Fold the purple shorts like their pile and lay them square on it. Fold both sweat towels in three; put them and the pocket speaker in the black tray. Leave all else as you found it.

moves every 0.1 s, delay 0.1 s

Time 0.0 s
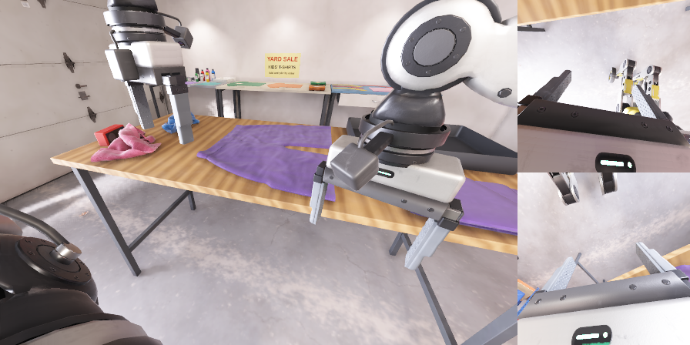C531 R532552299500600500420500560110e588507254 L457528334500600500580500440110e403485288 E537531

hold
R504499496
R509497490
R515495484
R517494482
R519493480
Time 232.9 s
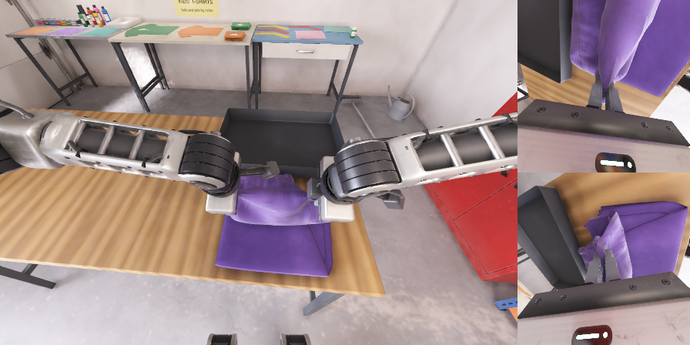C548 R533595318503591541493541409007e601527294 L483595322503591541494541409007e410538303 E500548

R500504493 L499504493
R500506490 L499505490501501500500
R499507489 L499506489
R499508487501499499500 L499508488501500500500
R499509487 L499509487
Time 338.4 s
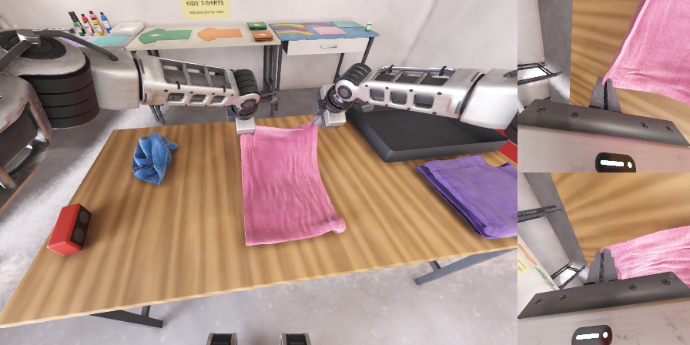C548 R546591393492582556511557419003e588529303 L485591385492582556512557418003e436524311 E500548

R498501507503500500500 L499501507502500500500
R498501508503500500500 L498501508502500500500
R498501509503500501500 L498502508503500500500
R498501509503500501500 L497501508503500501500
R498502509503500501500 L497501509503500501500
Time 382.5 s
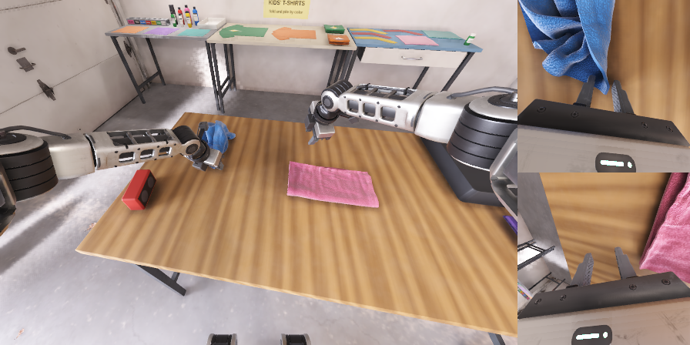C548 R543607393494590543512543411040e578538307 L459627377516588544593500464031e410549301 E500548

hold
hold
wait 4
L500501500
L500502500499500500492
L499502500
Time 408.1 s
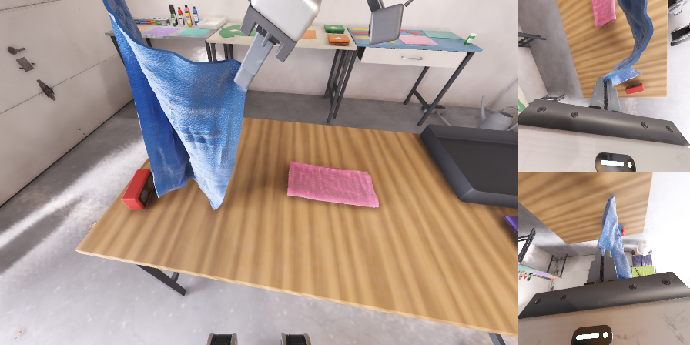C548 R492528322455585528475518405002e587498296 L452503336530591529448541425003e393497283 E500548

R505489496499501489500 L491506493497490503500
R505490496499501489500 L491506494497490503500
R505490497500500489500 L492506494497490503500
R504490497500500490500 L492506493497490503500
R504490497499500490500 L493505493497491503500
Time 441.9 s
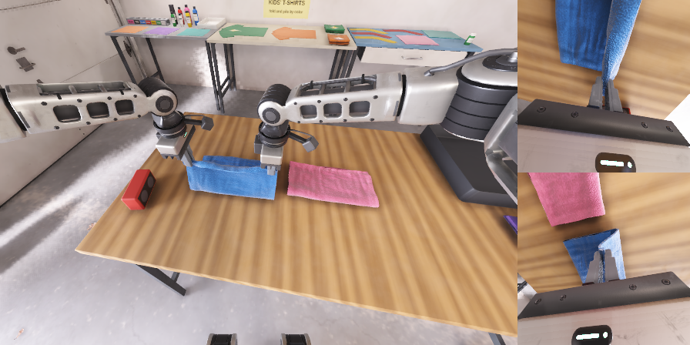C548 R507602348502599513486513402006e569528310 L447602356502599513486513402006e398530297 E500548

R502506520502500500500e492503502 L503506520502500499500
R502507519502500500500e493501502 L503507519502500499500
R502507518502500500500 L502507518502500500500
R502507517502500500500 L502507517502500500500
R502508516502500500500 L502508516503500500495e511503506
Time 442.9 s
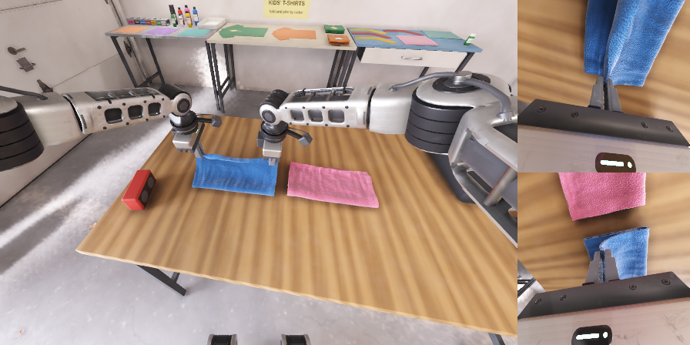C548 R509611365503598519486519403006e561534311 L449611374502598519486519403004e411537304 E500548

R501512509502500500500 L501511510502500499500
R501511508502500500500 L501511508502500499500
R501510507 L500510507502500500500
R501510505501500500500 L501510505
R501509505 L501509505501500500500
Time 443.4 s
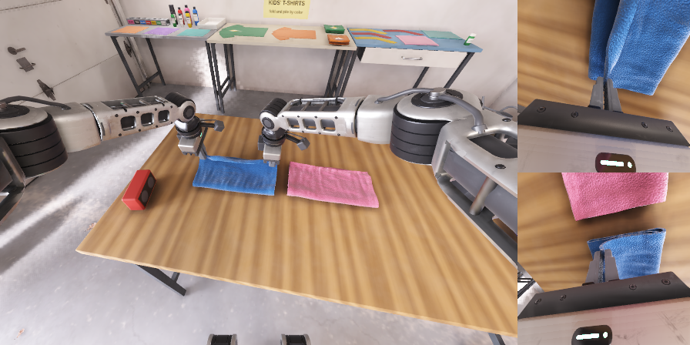C548 R509617370503598522486522403006e557539311 L449617378503598521486522403004e416541305 E500548

R500509504501500500500 L500509504502500500500
R500508504 L501508503
R500507503501500499500 L500508503
R501507502 L500507503
R501507501 L500507502
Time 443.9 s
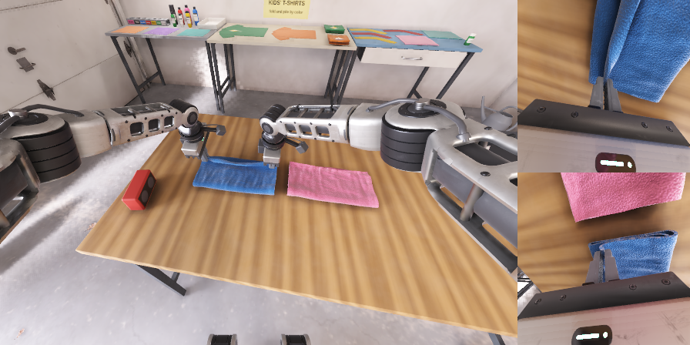C548 R510622372503597523486523404006e554542310 L449622380503597523486523404004e419544306 E500548

R500506502 L501506502
R500505501 L501505502501500500500
R500503501 L500503501
R500501500
hold
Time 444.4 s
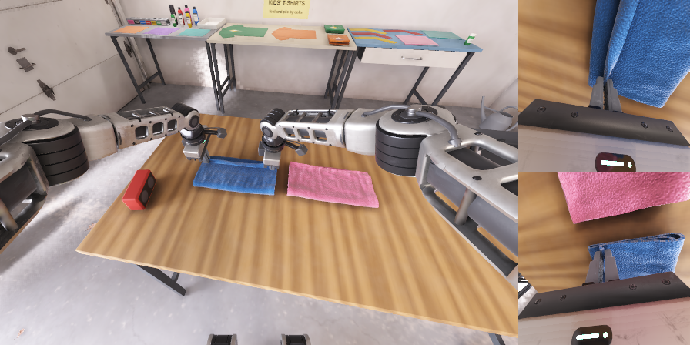C548 R510624372504597523486523404006e553544310 L450624381503597523486524404004e421546306 E500548

hold
R500500501501500500500 L500499501501500499510
R500499502501500500505 L500498502501500499507
R501498502501500500500 L500498502
R501497502502500500507 L501498503501500500508
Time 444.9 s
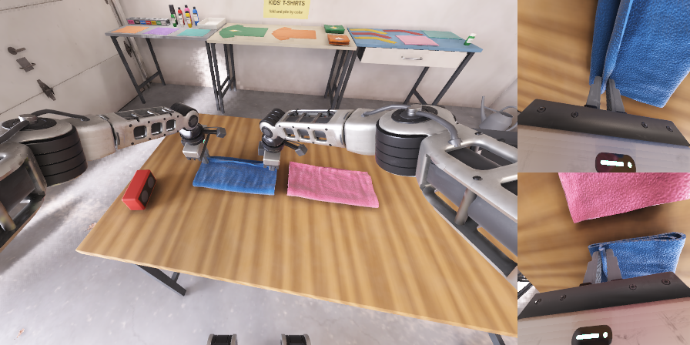C548 R510624373504597524486524404011e553544310 L450624381504597524486525404011e420546306 E500548

R501497503 L501497503502500500500
R500497504502500500509 L501497504502500500512
R500497504503500500500 L500497504502500500500
R501498505503500499510 L501497505503500499509
R501498506503500499500 L501497506504500499500
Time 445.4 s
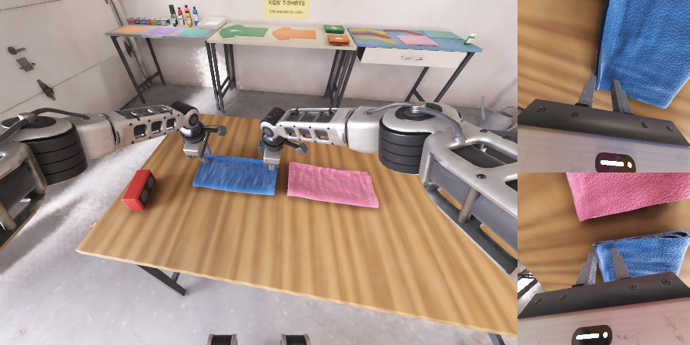C548 R510623374504596528486528405037e554543310 L450622383504596527486528405037e420546306 E500548

R500498506504500500503 L501498506504500499503
R501498507505500500500 L502499507504500500500
R502498508505500499500 L502499508505500499500
R502499510506500499500 L502499510506500499500
R502499512507500499500 L501499512507500499500
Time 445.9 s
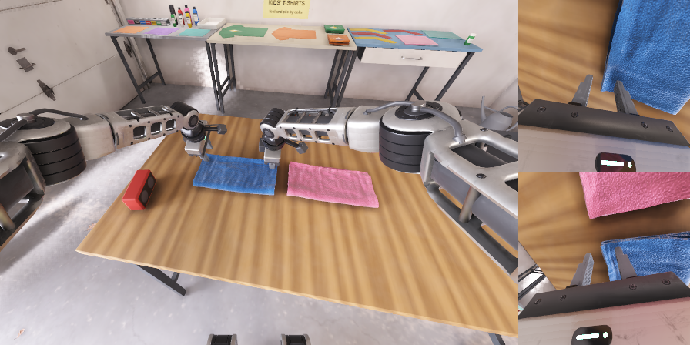C548 R511622378505593536487536408040e554543310 L451621387506593535487536408040e420546306 E500548

R502499511507500499500 L502499512507500499500
R501499510506500499500 L502499510506500499500
R500498507504500499500 L501499506504500499500
R500497503502500500500 L500498503
R501495501 L500495501501500500500e498493501
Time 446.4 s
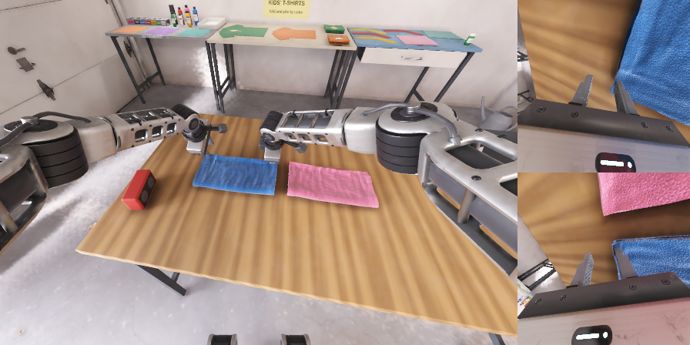C548 R511621383506589545487545412040e553543310 L452621392507589544487545411040e420547306 E500548

R501492500e502491502 L500491501
R500489500 L500488500
R500487500 L499487500
R500487500 L500486500
R501487500 L500487500
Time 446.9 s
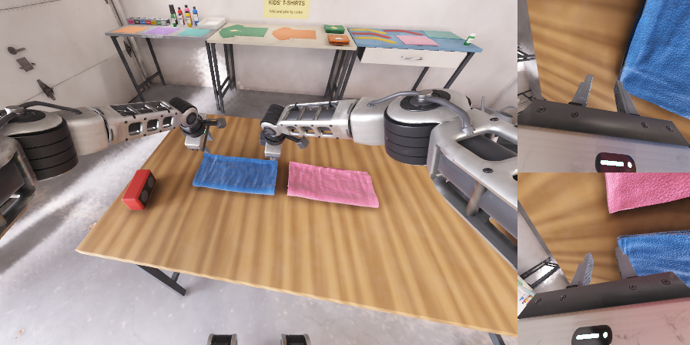C548 R511616383506589545487546412040e555539311 L451615392507589545487546412040e419543306 E500548

R500488500 L500489500
R500490500 L500490500
R500494500 L500494500
hold
hold
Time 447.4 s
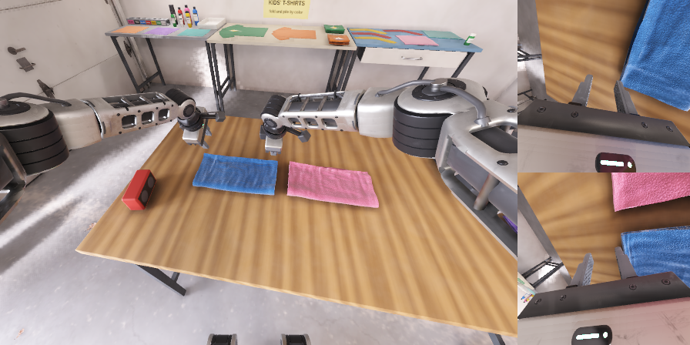C548 R512611383506589545487546412040e556536311 L451610392507589545487545412040e417540306 E500548

hold
R504499498500498499500 L500500499500503501500
R509497495499495498500 L500499497499505503500
R514496494498493497500 L499499496499506503500
R515497493497492497500 L499498496500508503503
R515497493497492497500 L498499496500509504500
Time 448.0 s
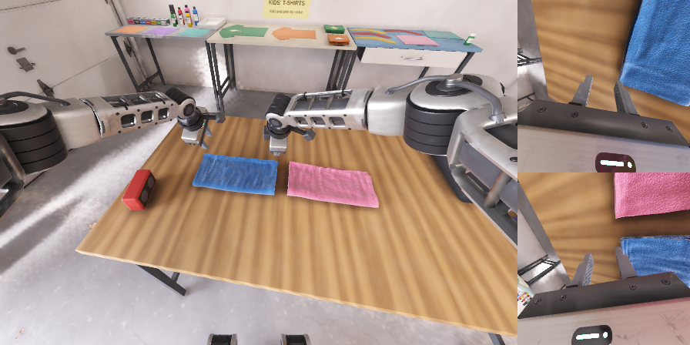C548 R515610382505589544494545411040e561534311 L451610391507590544481544412040e416540306 E500548

R516497493497492497503 L499499496499509504500
R518497492497491497500 L500499496499509504500
R519497491497490497500 L499498496499510505500
R520497490497489496500e520490496 L498499495499511505500
R521498490496488496500 L498499494499512505503
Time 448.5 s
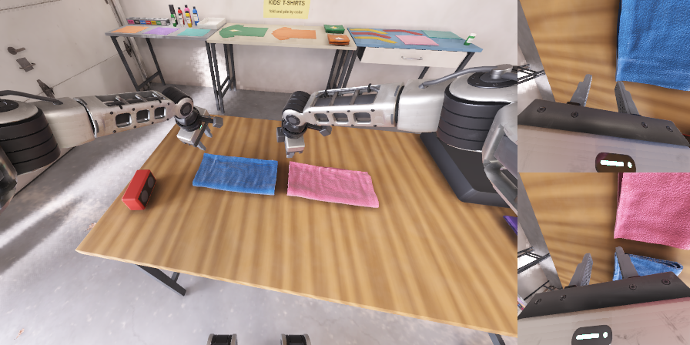C548 R524608377504591540511540409043e571531309 L451610389507591541463541417043e414539305 E500548

R522498490496488496500 L498500493499512505500
R523498490496488495503 L499499494499512506500
R524499489496487495500 L499500494499513506500e498493499
R524500489496487495505 L499500494499514506500e497493498
R525500489496487495500 L498500494499514506500
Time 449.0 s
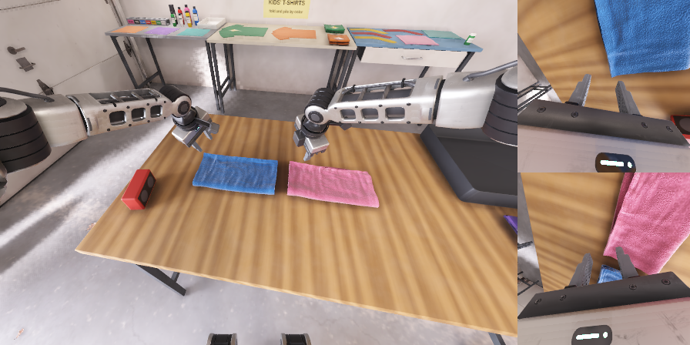C548 R536607372503594535535532412043e582528306 L450609385507592538441535427046e412537304 E500548

R525500489496487495506 L498500493499513506503
R526499489496486495500 L498500493499513506500
R527500489495486495500 L498500493499514506500
R526500489495486496500 L499500493499514506500
R526501490496486497500 L499500494499514505500
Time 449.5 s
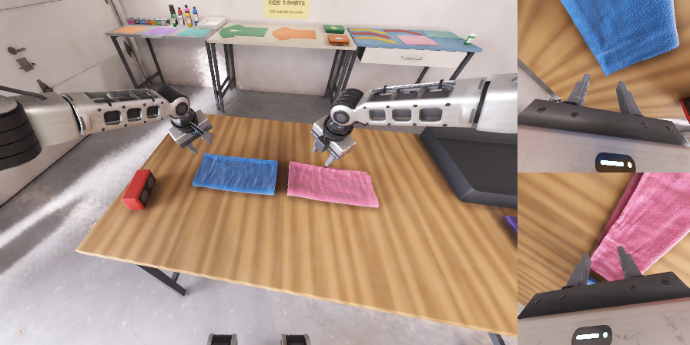C548 R550607366503596528558521422049e592526301 L449609382506594535421526444049e411536304 E500548

R525501490497486498500 L499501494498514504500
R525502490497486498500e516498488 L499502493498514503503
R524503490497486499500e515498488 L498503493498513503500
R523505490497486499500 L498504493498513503500
R523506491497486499500 L499504494498512503500
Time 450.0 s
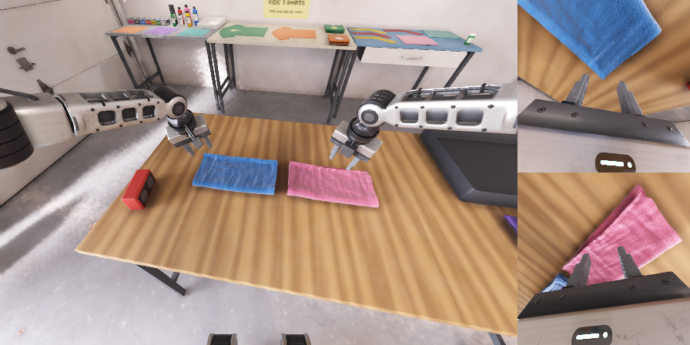C548 R563607361501597523577514438049e601525294 L448610378507595531408518466052e409536303 E500548

R523507491497487499503 L500505494498512502500
R522507492497487500500 L499505494498512502500
R521507492497487500500 L499506494499511502500
R519507493497488499500 L499505495499510502500e499499499
R519507493498489499500 L499505495498510502500e500498499
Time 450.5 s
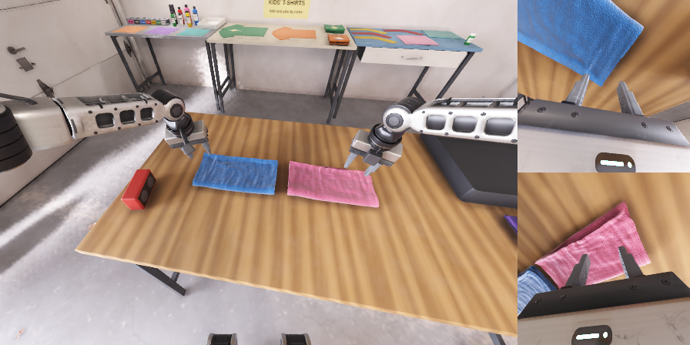C548 R575611356496598517590511459052e608528288 L448612375509596526402513487052e408537302 E500548

R518507494498490499500 L499505495498510502500
R517507494498491500500 L499506495499509502500
R515506495498491500500 L499505496499508502500
R514507494498492499500 L499505496499508502500
R513506495498493499500 L500504497499507501500
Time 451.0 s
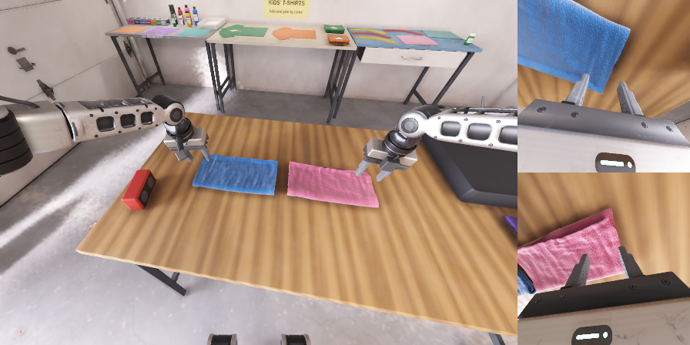C548 R584615353494599513597509476052e611530285 L447615373510597522400509504052e408538302 E500548

R511505496498494500500 L500504497499506501500
R506503498499496500500
hold
R500500500
hold
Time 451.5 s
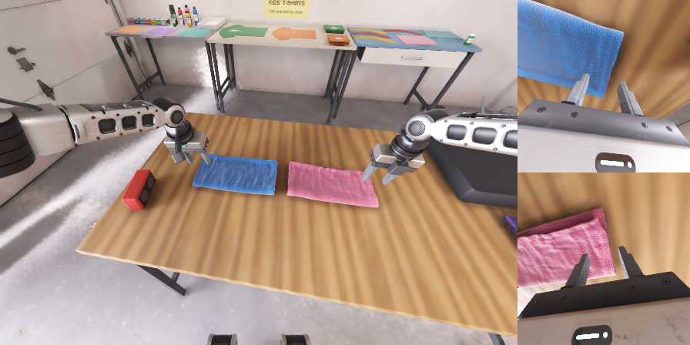C548 R588617351494599510598507484052e612531284 L447617371510598519401508512052e408539302 E500548

L500500500
R499503500 L500503500500501500500
R498506500 L500506500500502500500
R498509500 L501509499500502500500
R498510500 L501510499500503501500
R497511500 L500511499501503501500
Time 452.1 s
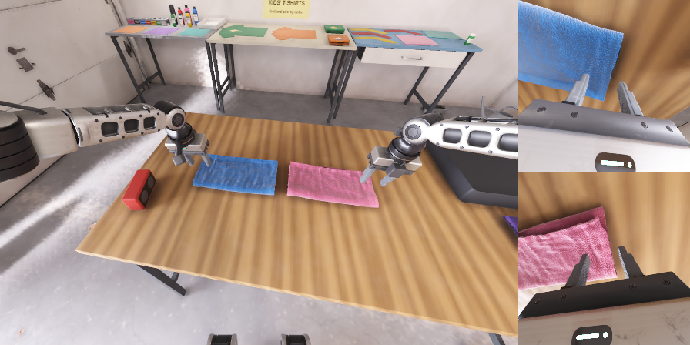C548 R588620351494599510598507484052e611532284 L447620371510598519401507515052e408540302 E500548

R497511500 L500510500501503501500
R497509500 L500509500
R498507500 L501508500500502500500
hold
hold
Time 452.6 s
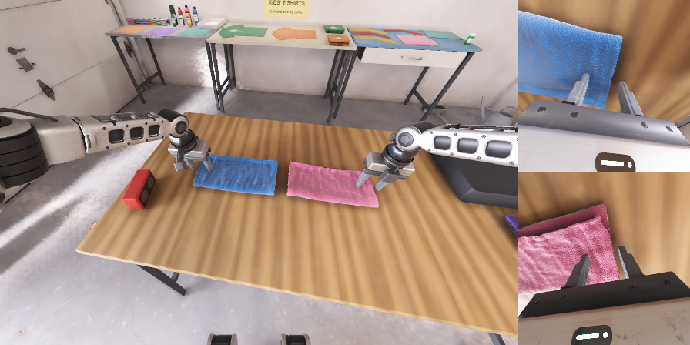C548 R587625351494599510598507484052e610535286 L448625371510598520402506519052e410543302 E500548

hold
R500501500 L500501500
R500503500e498498503 L499503500
R500505500 L500504500
R500504500 L500505500
R500505500 L500505500
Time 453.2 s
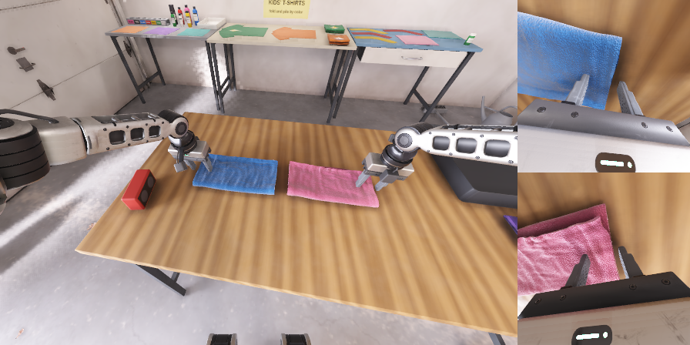C548 R586625351494599510598507484052e609534286 L448625371510598520402506519052e410544302 E500548

R500505500 L500505500
R500505500 L500505500
R500505500 L500506500
R500505500
R500500500 L500500500
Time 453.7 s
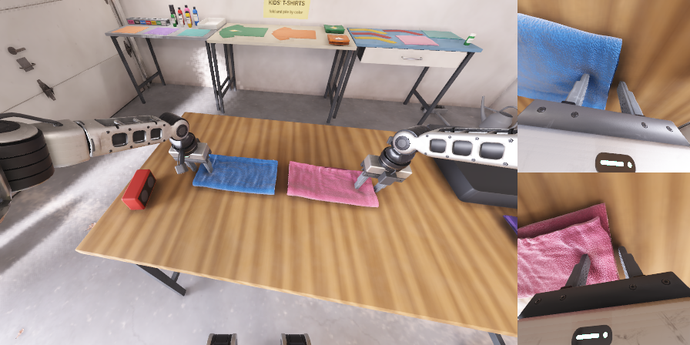C548 R586627351494599510598508484052e609535287 L448627371510597520402507519052e410545302 E500548

hold
hold
hold
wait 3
R500502500 L500503500
R500503500
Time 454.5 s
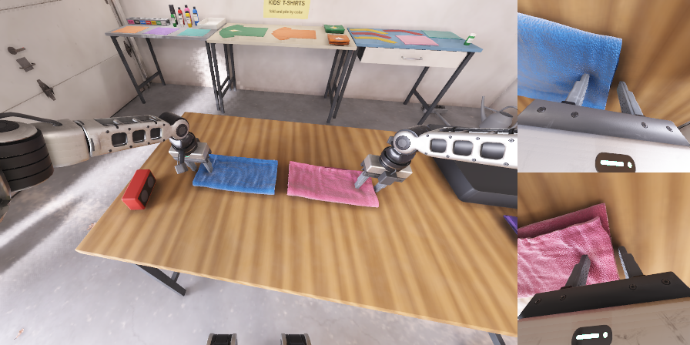C548 R586627351494599510598508484052e609535287 L448627371510597520402507519052e410545302 E500548

R500503500 L500503500
R500503500 L500504500
hold
R500503500 L500504500
L500505501
R500504500499500499494 L501505500500500501494
R498504501 L502504500
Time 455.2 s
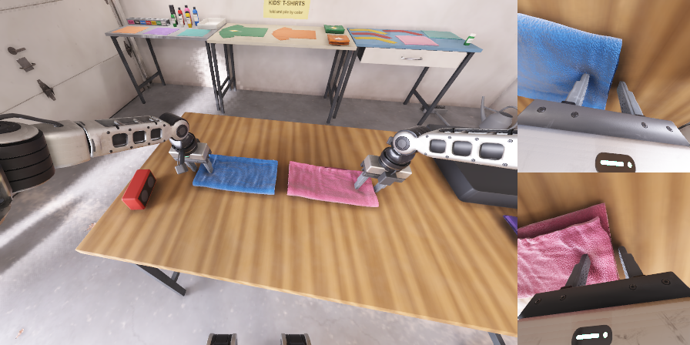C548 R586627351494599510598508484052e609536287 L448627372511597520402507519052e411545302 E500548

R497503501500499499492 L502504500500500501495
R497503500 L503505499
R497504500499500500494 L503505499499500501494
R496504500 L504504499
R496504500499500499495 L504504499500500501494
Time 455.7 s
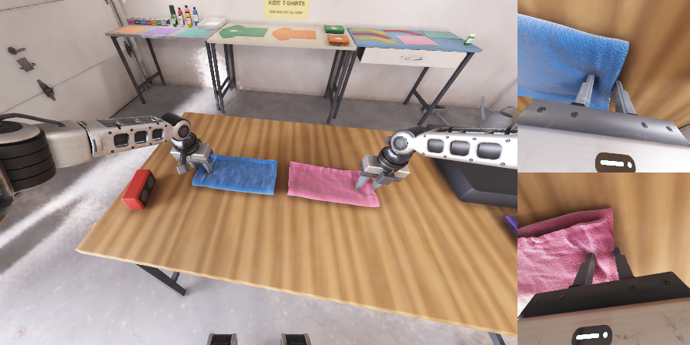C548 R585627352494599510599508485034e608536288 L449627371511597520402507519035e411545303 E500548

R496504500500500499500 L505505499
R496503500500500500494 L504504499500500500494
R496504500 L505504498499500500500
R496504500499500500494 L504505498499500500495
R495503500 L505505498
